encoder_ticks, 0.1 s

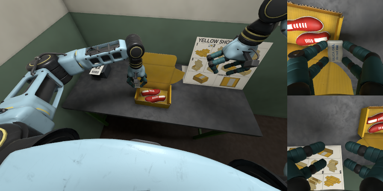R joints 92 57 -71 105 96 -109 -41, 454 -254 287, 0 0 -100, 1 100 0, 31, tips 19 -23 109, 19 24 109, -19 24 109, -19 -24 109. L joints 76 34 -78 104 79 -97 -12, 447 100 146, -1 1 -100, -17 99 1, 27, tips 19 21 130, 19 -22 131, -19 -21 131, -19 22 130. Torso joints 683. Base. Camera 120 10 587, 49 8 -87, 16 -99 0
3089,2696,1240,3241,3141,806,1587,31,19,-23,109,19,24,109,-19,24,109,-19,-24,109,2909,2441,1163,3234,2952,943,1909,27,19,21,130,19,-22,131,-19,-21,131,-19,22,130,683,0,0,2048

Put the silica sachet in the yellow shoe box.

3089,2696,1240,3241,3141,806,1587,31,19,-23,108,19,24,108,-19,24,109,-19,-23,108,2901,2293,1129,3136,2913,970,1851,12,19,16,129,19,-13,128,-19,-14,128,-19,14,128,683,0,0,2048
